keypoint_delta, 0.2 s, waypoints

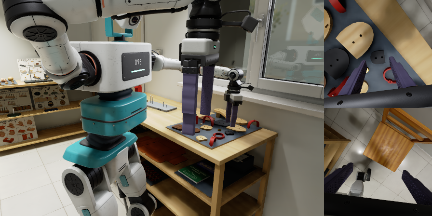R 82 154 455, 0 100 0, -41 0 -91, 128. L 376 398 1110, -1 100 0, 8 0 -100, 59. Base. Camera 472, 0 28 96, 100 -1 0

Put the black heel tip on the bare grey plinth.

R500500500 L496528501501500500502501500 B500500500
